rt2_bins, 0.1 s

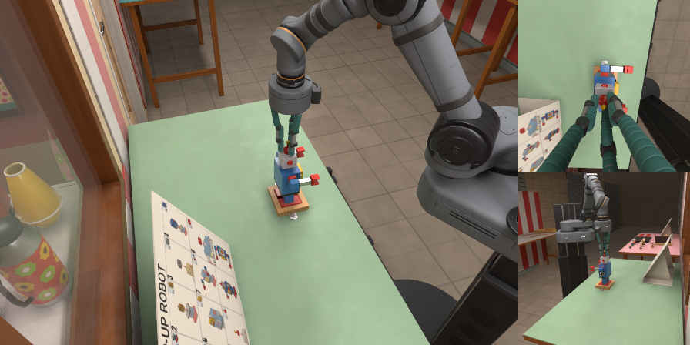R 481 218 215, 0 0 -100, 25 -97 0, 20. Base. Camera -5 807 881, 50 -50 -71, -72 -69 -3

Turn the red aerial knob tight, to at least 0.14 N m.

0 128 128 128 128 128 128 254 128 128 128
